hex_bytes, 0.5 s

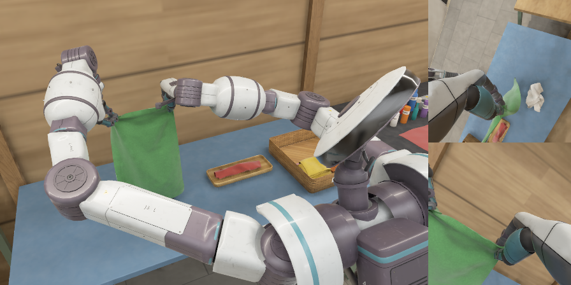R -198 584 1167, -19 87 46, -32 -50 81, 0, tips 21 47 154, 30 63 155, 5 59 154. L -400 575 1084, 21 67 71, 2 -73 68, 0, tips 19 -52 153, 29 -68 155, 5 -57 153. Base. Camera 1898, -2 55 84, 100 4 0

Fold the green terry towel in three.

8328457EE80D7E87E1FFF80080080080080080080080080082C7EC7F18088007E0FFB800800800800800800800800800800800800
